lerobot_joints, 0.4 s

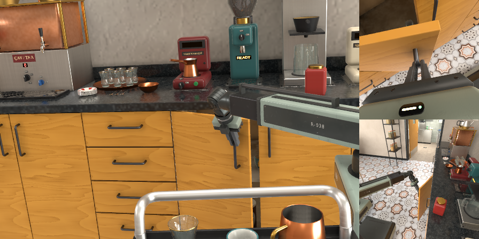R joints 41 121 -29 -79 -109, 491 -543 740, -17 -48 -86, -94 33 0, 12. Torso joints 460. Camera 326 1142 1345, 22 -94 -28, -98 -21 -8
{"j1.pos": 40.9, "j2.pos": 120.8, "j3.pos": -28.9, "j4.pos": -79.2, "j5.pos": -108.6, "grip.pos": 11, "t1.pos": 460.4}

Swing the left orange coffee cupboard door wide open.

{"j1.pos": 32.1, "j2.pos": 132.3, "j3.pos": -29.9, "j4.pos": -85.5, "j5.pos": -97.0, "grip.pos": 0, "t1.pos": 460.7}
